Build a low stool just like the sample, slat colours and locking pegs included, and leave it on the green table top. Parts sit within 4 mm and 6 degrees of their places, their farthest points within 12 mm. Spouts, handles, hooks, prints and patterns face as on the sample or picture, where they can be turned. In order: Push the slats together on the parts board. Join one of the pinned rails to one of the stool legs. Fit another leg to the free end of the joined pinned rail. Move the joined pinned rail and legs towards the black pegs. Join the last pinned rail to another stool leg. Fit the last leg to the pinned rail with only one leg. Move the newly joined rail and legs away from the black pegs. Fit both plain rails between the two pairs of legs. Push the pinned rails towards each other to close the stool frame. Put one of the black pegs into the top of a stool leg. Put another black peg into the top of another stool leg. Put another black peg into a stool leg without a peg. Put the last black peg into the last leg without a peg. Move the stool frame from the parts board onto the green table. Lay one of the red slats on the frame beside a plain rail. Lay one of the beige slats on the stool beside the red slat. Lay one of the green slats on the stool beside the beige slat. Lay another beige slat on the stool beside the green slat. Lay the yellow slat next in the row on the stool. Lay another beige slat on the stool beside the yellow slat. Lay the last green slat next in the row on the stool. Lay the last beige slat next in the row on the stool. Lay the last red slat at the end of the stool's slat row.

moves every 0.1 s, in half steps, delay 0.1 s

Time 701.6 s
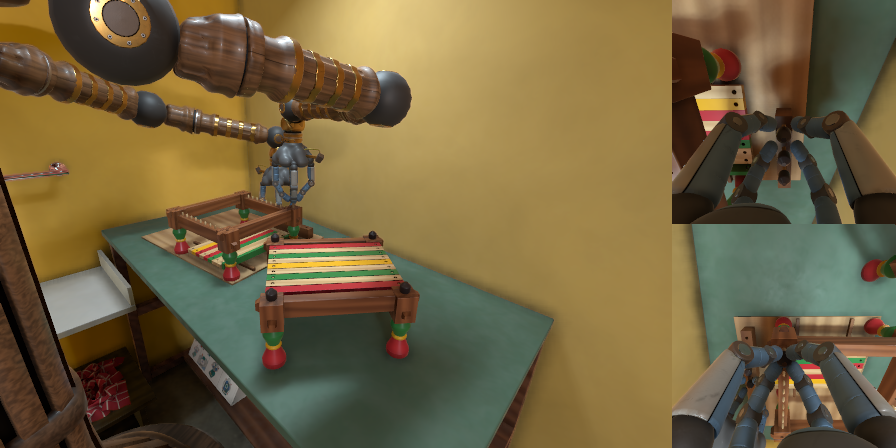C521 R468579516499600499401499483015t500483678i517500678m500518678r483500678e525500429 L448606561500600500484500599036t500528679i527500679m500472679r472500679e355512518

R498530497
R498526497
R498520497
Ri466500476m500467477
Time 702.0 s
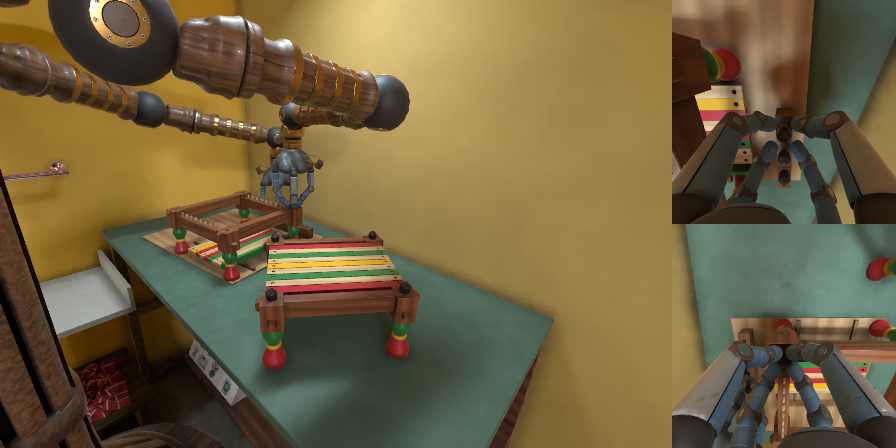C521 R468583516500600500401499483015t500483678i517500678m500518678r483500678e525500429 L448606561500600500484500599036t500528679i527500679m500472679r472500679e355512518

hold
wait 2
R498508497500500500500t500517489i474500483m500474483r526500483 Lt500497500i497500500m500503500r503500500
R499502498t500506497i490500495m500491495r510500495 L497498499t500495500i495500500m500505500r505500500
R499500498t500499500i501500500m500501500r499500500 Lt500495500i495500500r506500500
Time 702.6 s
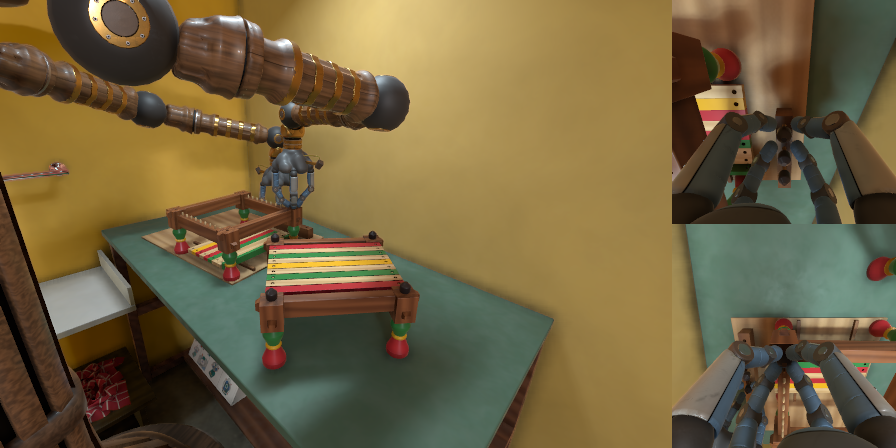C521 R468583516499600500401499483015t500483678i517500678m500518678r483500678e525500429 L448606561500600500484500599033t500526679i526500679m500474679r474500679e355512518

Rt500499500i501500500m500501500 Lt500495500i494500500m500505500r506500500
Rt500498500i501500500m500501500r499500500 Lt500495500i494500500m500505500r506500500
R498500497t500498499i502500499m500501499r499500499 L498494497t500495500i494500500m500505500r506500500
R498492497t500495500i505500500m500505500r494500500 L499482498t500495500i494500500m500505500r506500500
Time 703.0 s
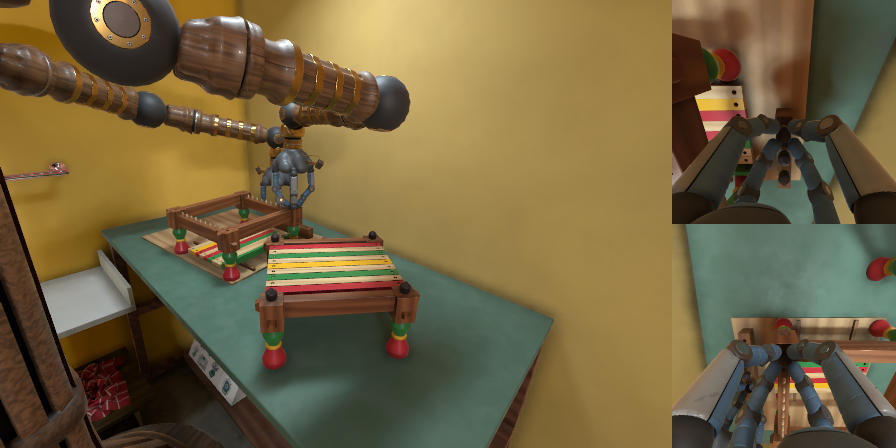C521 R468582516499600500401499483020t500481678i520500679m500520679r481500679e525500429 L448606561500600500484500599021t500519679i520500680m500479679r480500680e355512518

R499480498t500492500i508500500m500509500r491500500 L499466498t500499499i497500498m500502499r503500498
R499466498m500506501r492500500 L499446498t500492495i486500492m500513493r514500492
R497460499r496500500 L496430497t500485490i476500484m500523485r524500484e500466509
R497464499 L489420497t500480488i470500480m501529481r530500480e491456512
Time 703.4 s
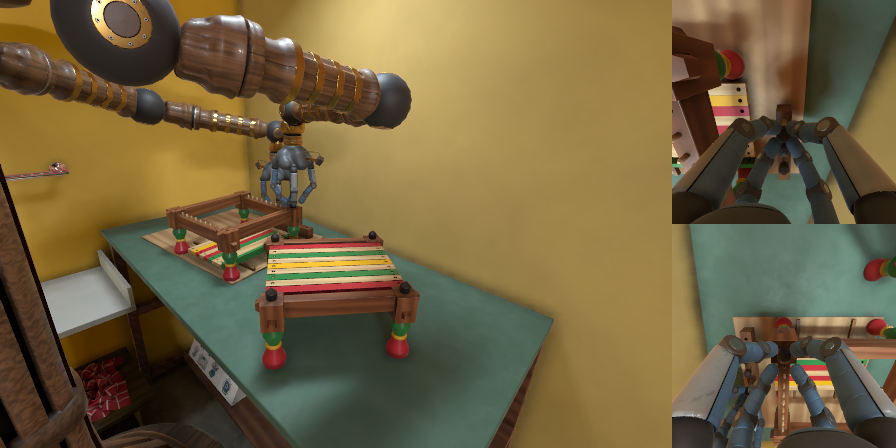C521 R468577516500600500401499483035t500473678i527500678m500527679r472500678e525497429 L448597561500600500484500599017t500517679i518500679m499481679r482500679e353507520

R496472497 L481416495i471500481
R498486497t500500501 L461418492t500482489m501527482
L439420488
R497498499 L413426484e416466514
